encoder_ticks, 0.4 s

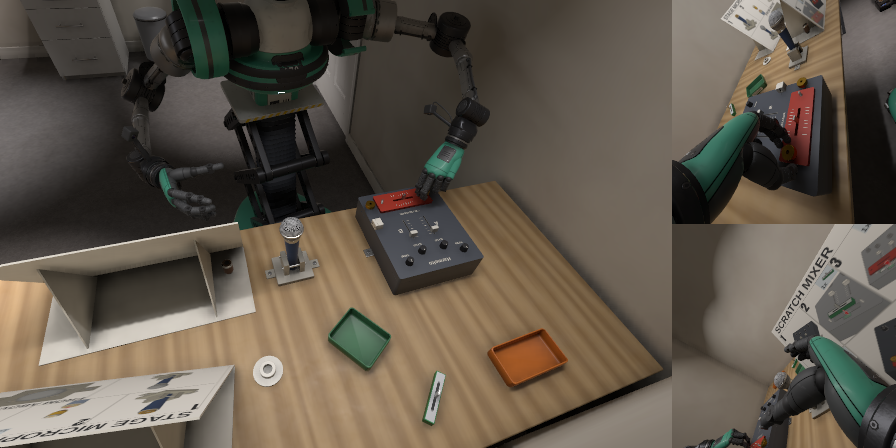R joints -37 26 32 127 141 -32 -4, 393 -299 213, 45 88 16, 89 -46 1, 96, tips 15 -12 123, 21 106 124, 4 106 125, -13 107 122, -28 104 102. L joints 90 66 -92 98 110 -51 -44, 517 225 104, 1 0 -100, -40 92 0, 32, tips 15 -23 124, 24 -70 125, 6 -71 125, -10 -40 66, -22 -40 59. Torso joints 220. Base. Camera 983 -368 744, -54 36 -76, 48 88 8
1629,2345,2413,3497,3658,1682,2007,96,15,-12,123,21,106,124,4,106,125,-13,107,122,-28,104,102,3077,2799,999,3166,3298,1468,1543,32,15,-23,124,24,-70,125,6,-71,125,-10,-40,66,-22,-40,59,220,0,0,2048

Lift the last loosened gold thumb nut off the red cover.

1629,2345,2414,3496,3658,1681,2007,96,15,-12,123,21,106,124,4,106,125,-13,107,122,-28,104,102,3045,2599,1073,2877,3428,1068,950,32,15,-23,124,24,-71,125,6,-71,124,-10,-40,66,-21,-39,60,220,0,0,2048
